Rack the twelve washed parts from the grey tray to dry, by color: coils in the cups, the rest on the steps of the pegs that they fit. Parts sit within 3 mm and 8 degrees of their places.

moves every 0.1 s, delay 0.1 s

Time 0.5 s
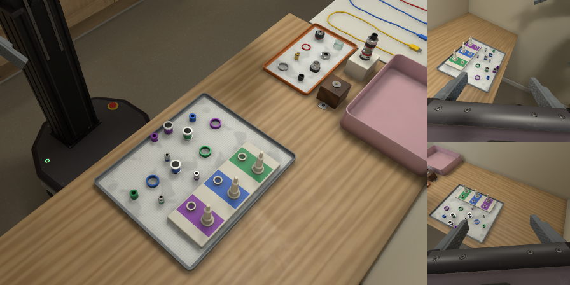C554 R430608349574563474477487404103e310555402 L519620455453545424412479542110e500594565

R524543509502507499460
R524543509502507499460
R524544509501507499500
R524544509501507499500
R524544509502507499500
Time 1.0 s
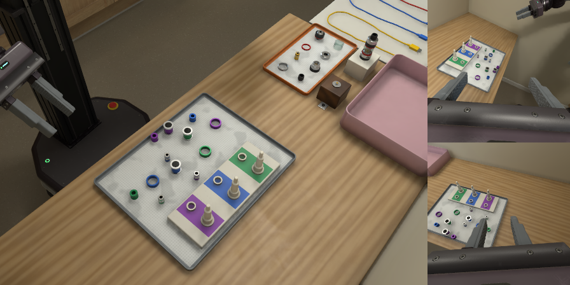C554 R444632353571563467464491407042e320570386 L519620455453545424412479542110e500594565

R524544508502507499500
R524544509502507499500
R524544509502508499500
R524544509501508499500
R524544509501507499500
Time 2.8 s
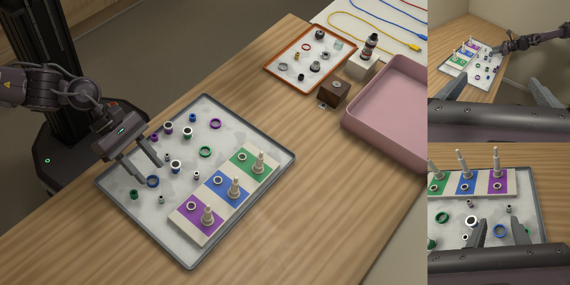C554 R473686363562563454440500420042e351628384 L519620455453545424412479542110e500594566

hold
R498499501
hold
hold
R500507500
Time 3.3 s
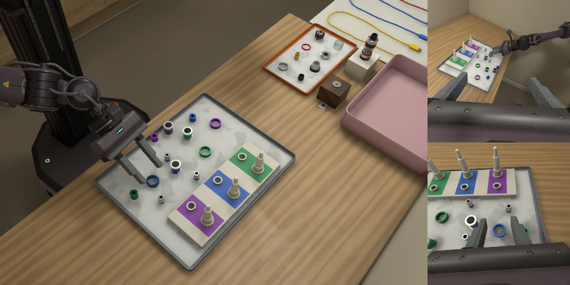C554 R473686363562563454440500420042e351628384 L519620455453545424412479542110e500594566

R501515500500500501500
R501517501
R500515500
R499509501
hold
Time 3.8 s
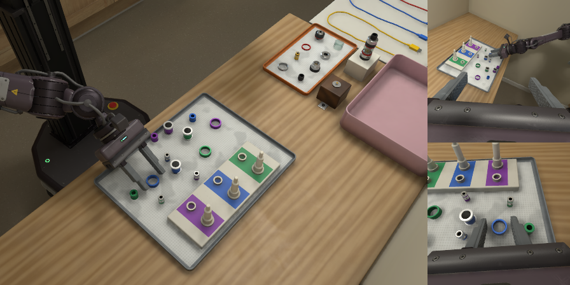C554 R474694363562564454440500420042e353631385 L519620455453545424412479542110e500594566

hold
R499499500499500500483
hold
hold
hold
hold
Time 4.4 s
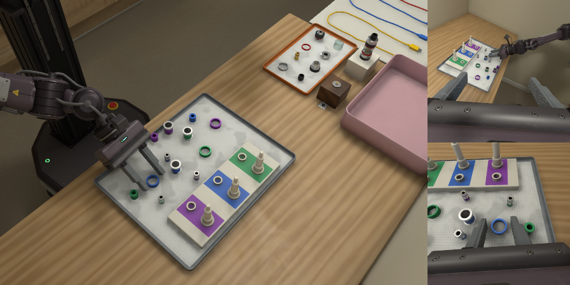C554 R474694363562564453440499420042e353631385 L519620455453545424412479542110e500594566

hold
hold
hold
R502491500
R507481499
R519474496
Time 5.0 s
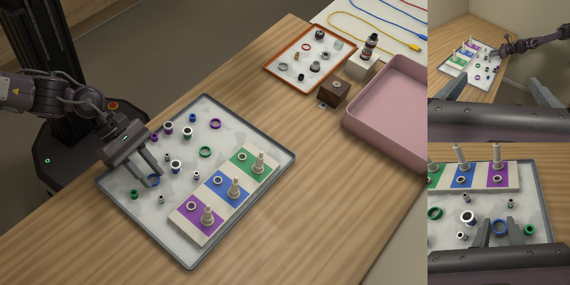C554 R475691363562563453441499420028e353631385 L519620455453545424412479542110e500594566

R531470493501499500500
R540471491501498500500
R544473491500497500500
R546475491
R546477491500498499500
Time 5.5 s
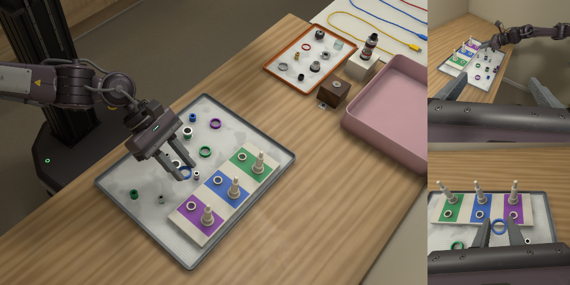C554 R495677359563564456443499418028e368632385 L519620455453545424412479542110e500594566

R545481491500497499500
R542486491
R532494493500499500500
R520500496
R508501498
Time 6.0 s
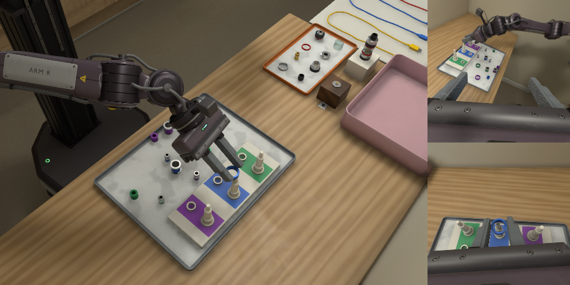C554 R517670355564564458446499416028e391629388 L519620455453545424412479542110e500594566

hold
hold
hold
hold
hold
R498500500
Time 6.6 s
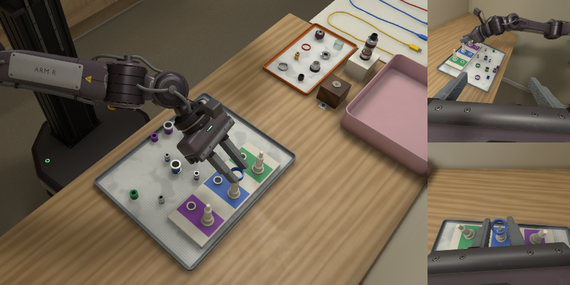C554 R519670355565564458446499416028e394628388 L519620455453545424412479542110e500594566

R498500500
hold
hold
R498506500
R498514499
R498524499
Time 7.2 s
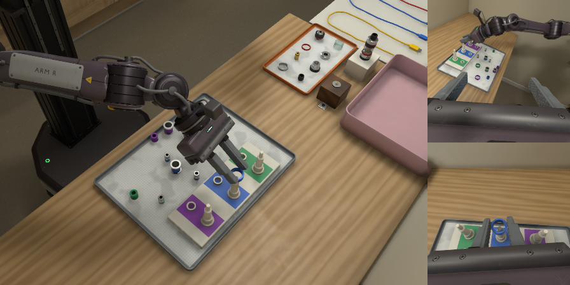C554 R519672355565564458446500416028e394628388 L519620455453545424412479542110e500594566

R499528500
R498524500
R498516500
R498513500
R498511500
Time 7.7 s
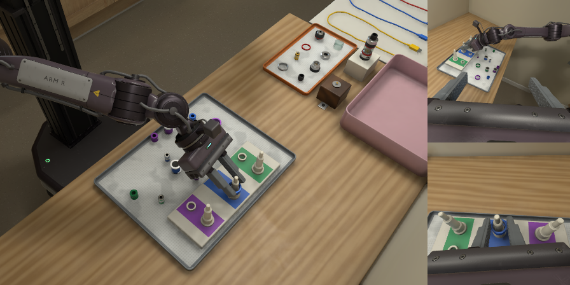C554 R519685354565564458446500416028e395630391 L519620455453545424412479542110e500594566

R498507500
R498504500500500500511
hold
R498500500
hold
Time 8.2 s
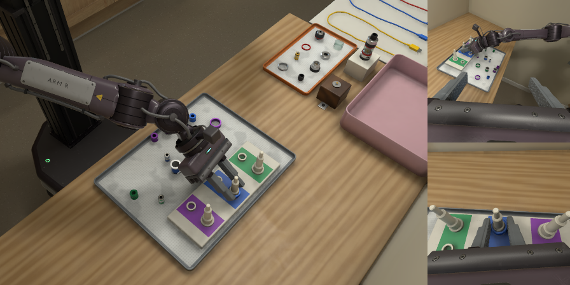C554 R519688354565564458446499416028e396631392 L519620456453545424412479542110e500594566

hold
hold
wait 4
R499498500
hold
hold
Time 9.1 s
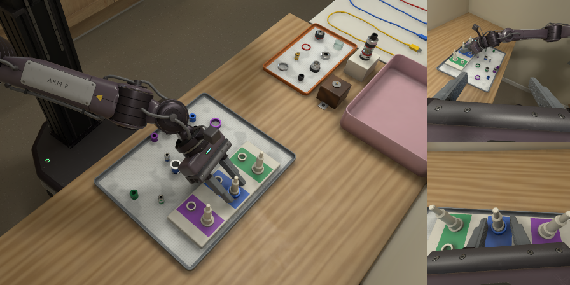C554 R519688354565564458446499416039e396631392 L519620455453545424412479542110e500594566

hold
R493494504500500500503
R487490510
R481487519500498499500
R478486528500495499500e472507495
R478491536499493499500
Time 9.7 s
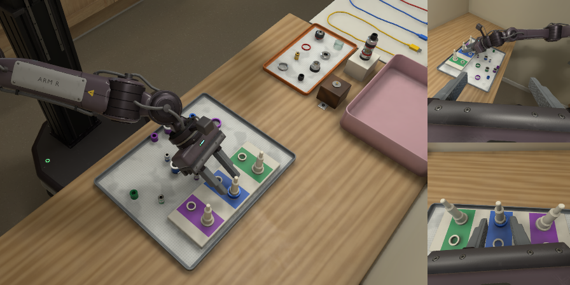C554 R514685359565563459447500415039e389632389 L519620455453545424412479542110e500594566

R481497542499493499500
R484502542500493499500
R487505538500493499500
R490507527500495500500
R494507516
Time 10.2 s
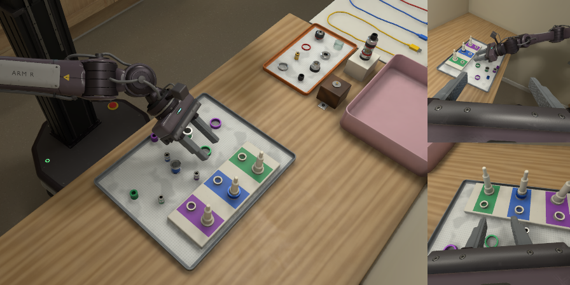C554 R504684380571562467458500409042e376635388 L519620455453545424412479542110e500595566

R496505507500499500500
hold
hold
hold
R499507500
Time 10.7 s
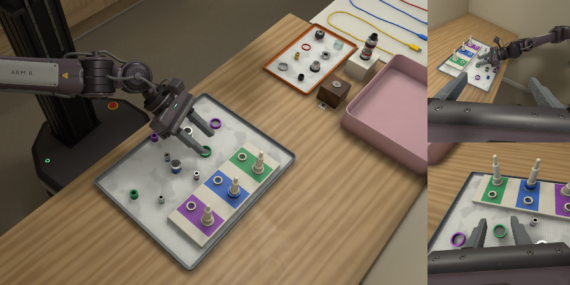C554 R502686384572562469461500408042e374635388 L519620455453545424412479542110e500595566

R500515500
R499518500
R499515500
R499509500
hold
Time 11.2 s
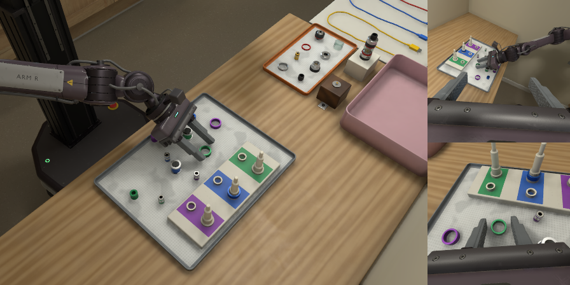C554 R503694384572562469461500408042e376637390 L519620455453545424412479542110e500595566

hold
R498499500500500499483
hold
hold
L498499500
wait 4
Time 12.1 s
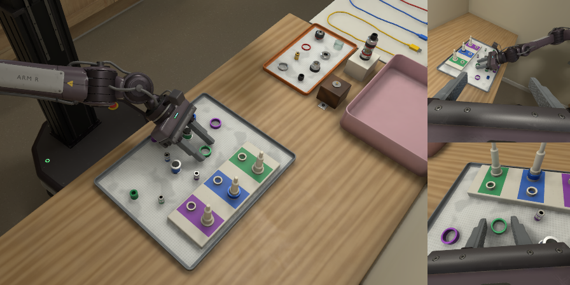C554 R503694384572562469461500408042e376637390 L519620455453545424412479542110e500595566

hold
hold
hold
hold
R500492499500500500496
R503484498
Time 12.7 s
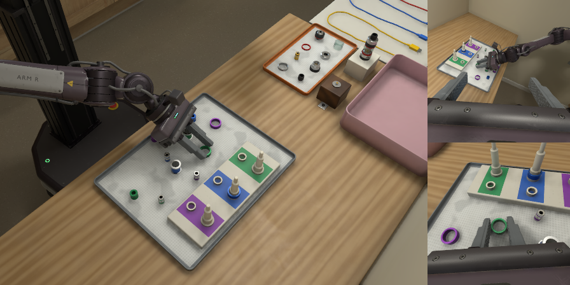C554 R503694384572562469461500408028e376637390 L519620455453545424412479542110e500595566

R510476495
R517471492
R524470488
R529471485e530495504
R532472484e534494506
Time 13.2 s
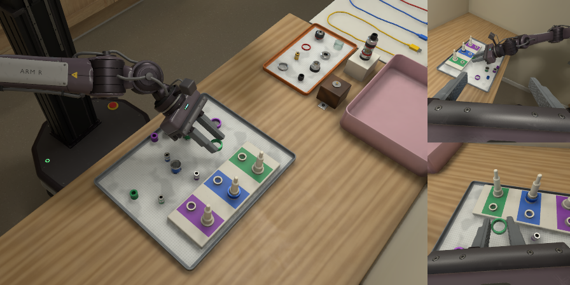C554 R510682381572562469460500408028e381634389 L519620455453545424412479542110e500595566

R532475484
R531480485
R528485486
R521493489
R513500493
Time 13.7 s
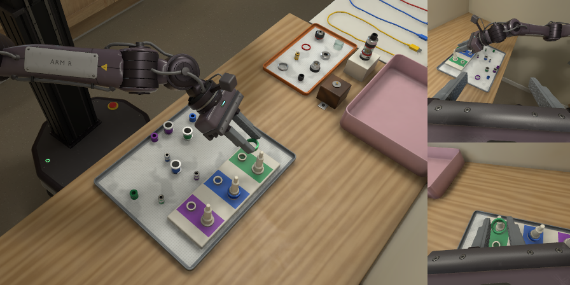C554 R529670373572562469460500408028e399629392 L519620455453545424412479542110e500594566

R504502496
hold
R498499500
hold
R499500500
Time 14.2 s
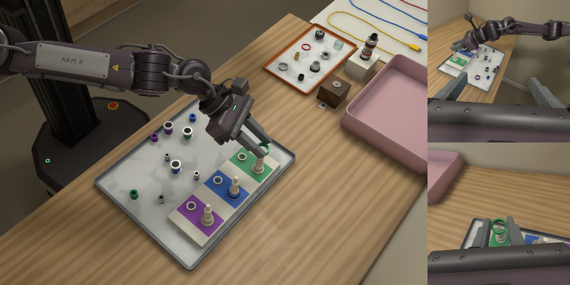C554 R533670371572562469461500408028e403627393 L519620455453545424412479542110e500594566

R498506500
R498514501
R498524500
R498528500
R498524500
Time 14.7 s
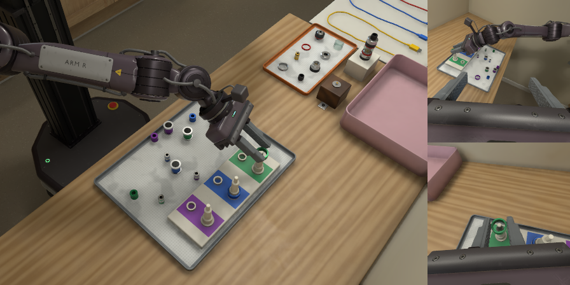C554 R533677371572562469460500408028e404628395 L519620456453545424412479542110e500594566

R498517500
R497513500
R497511501
R498508500
R498504500500500500511
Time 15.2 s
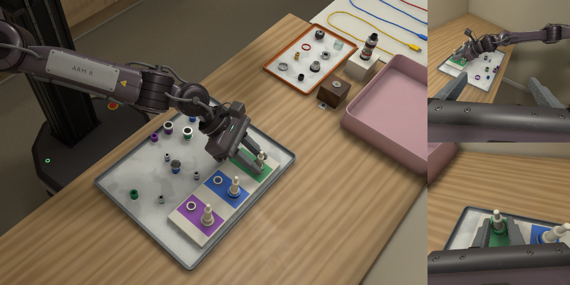C554 R533687371572562469461500408028e405630398 L519620455453545424412479542110e500594566

hold
R498500500
hold
hold
hold
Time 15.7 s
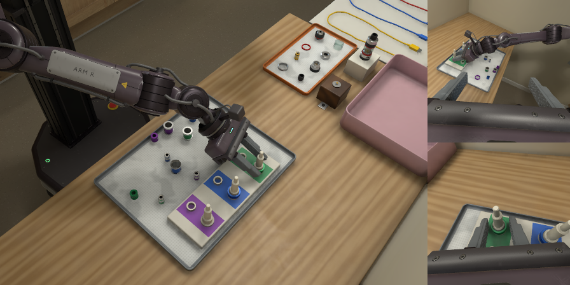C554 R532689371572562469461500408039e406630398 L519620456453545424412479542110e500594566

hold
hold
R493494503500500500503
R487490508
R480488516500499500500
R475487523500497500500e473510492
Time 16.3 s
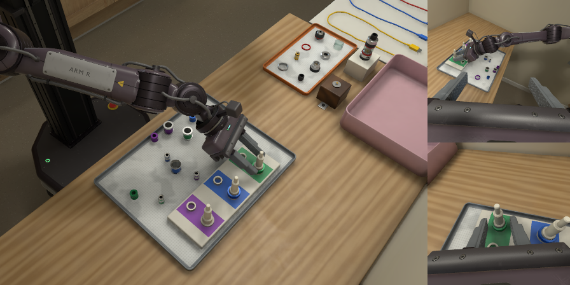C554 R530687372572562469461500408039e402631396 L519620455453545424412479542110e500594566

R474490531500496500500
R475494537500495500500
R477499541500494500500
R479502541500495500500
R481504539500495500500
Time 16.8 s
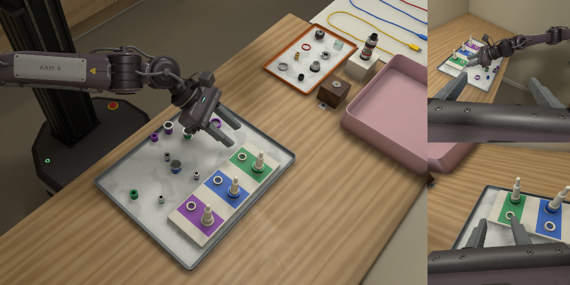C554 R517683390574562475468499405042e387636392 L519620456453545424412479542110e500595566

R483504534500495500500
R487505524
R492506515
R496503507501499500500
R498501502
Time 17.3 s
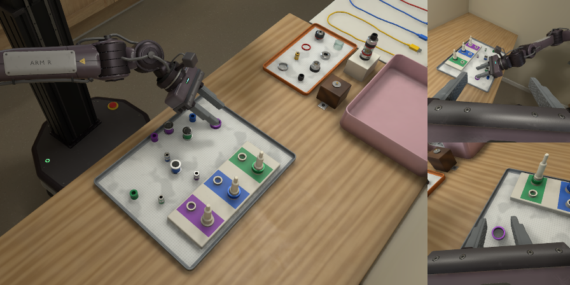C554 R509686405576562479474499404042e381638392 L519620456453545424412479542110e500595566

hold
hold
R499507500
R499516500499500499500
R499518500
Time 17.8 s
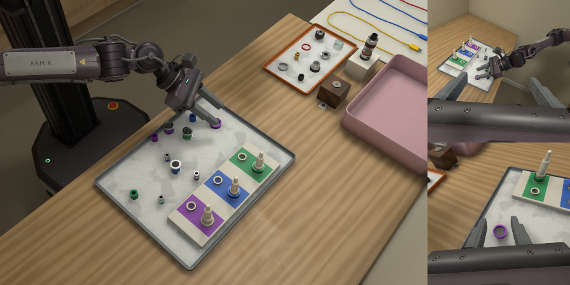C554 R509687406576562480475500403042e381638392 L519620455453545424412479542110e500595566

R499515499
R498508500
R498503500
hold
R499499500500500500483
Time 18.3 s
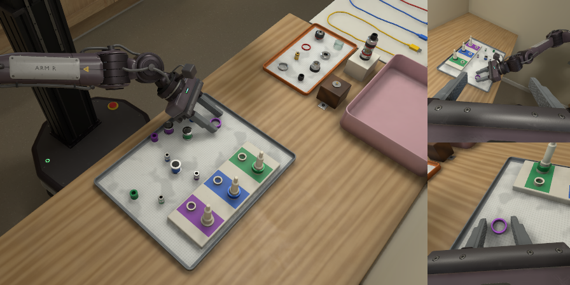C554 R509694406576562480475499403042e382639394 L519620455453545424412479542110e500595566

hold
hold
hold
hold
hold
hold
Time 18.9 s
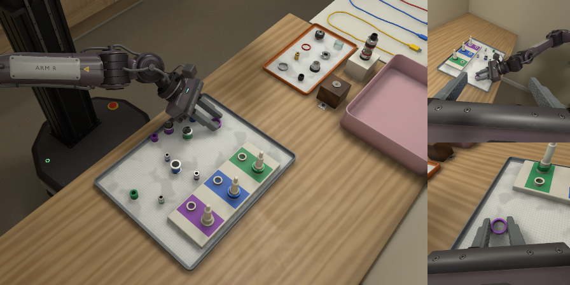C554 R509694406576562480475499403028e382639394 L519620455453545424412479542110e500595566

R498499500500500500496
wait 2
R498493494
R498487486500501500500
R497482475501503500500e495496495
R495480465501505500500e494495494
R494479457500506500500e495492491
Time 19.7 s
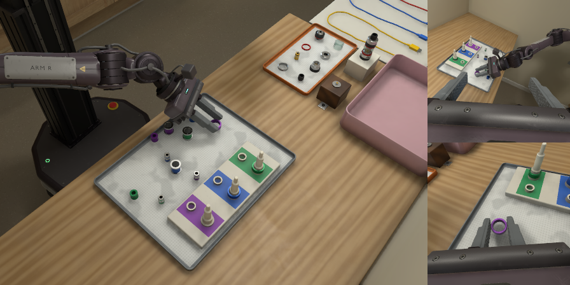C554 R509689400576562478473500404028e380638392 L519620456453545424412479542110e500595566

R495479454500506500500e497491491
R494480453500506500500
R494481453500506500500
R494482452500506500500
R495482453500506499500
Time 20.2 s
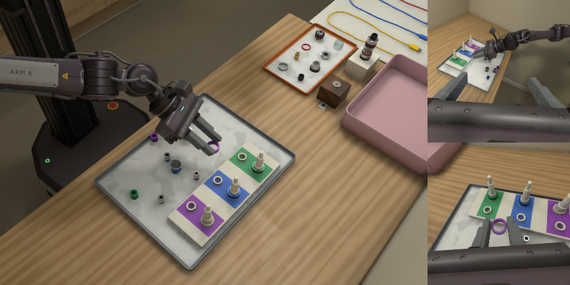C554 R507679375572562470462500408028e377633387 L519620455453545424412479542110e500594566

R494482452499507500500
R494484452499507500500
R495487454500506500500
R495491459500505500500
R495496469
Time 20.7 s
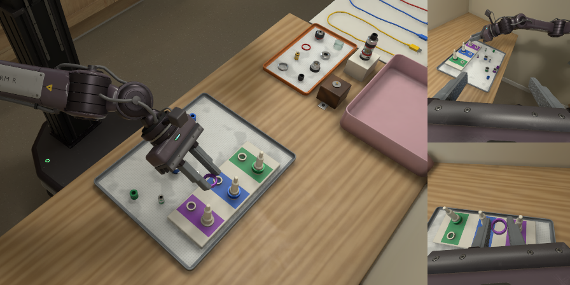C554 R505670349568562461451500413028e379627383 L519620455453545424412479542110e500594566

R496501481
R497501491
hold
R499499500
hold
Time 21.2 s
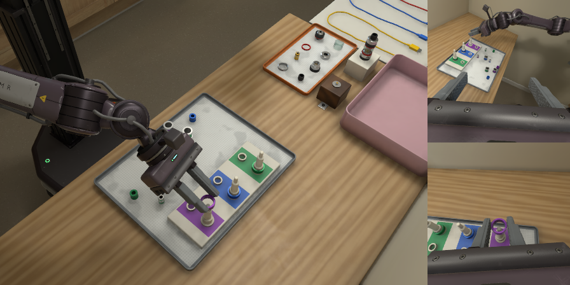C554 R504670339567562460449499414028e380625382 L519620455453545424412479542110e500594566

R499501501
R499507501
R499515501
R499524501
R499529501
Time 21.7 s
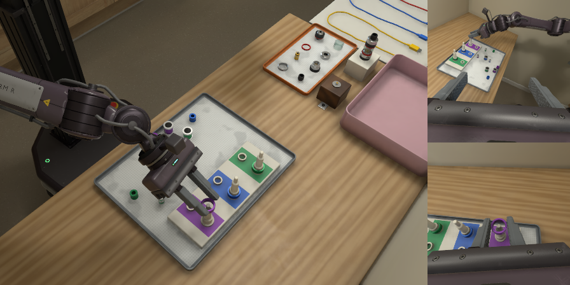C554 R504675339568562460449499414028e381626382 L519620455453545424412479542110e500594566

R499525500
R499517500
R498513501
R498511501
R499508500
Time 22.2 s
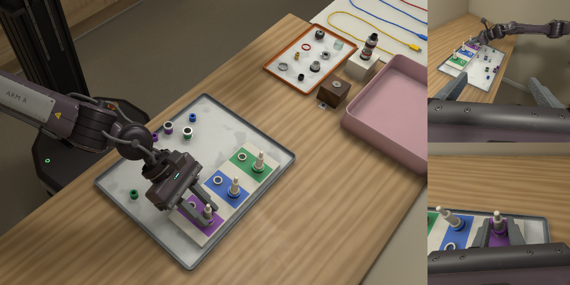C554 R504687339568562460449499414028e383629385 L519620455453545424412479542110e500594566

R499504500500500500511
hold
hold
hold
hold
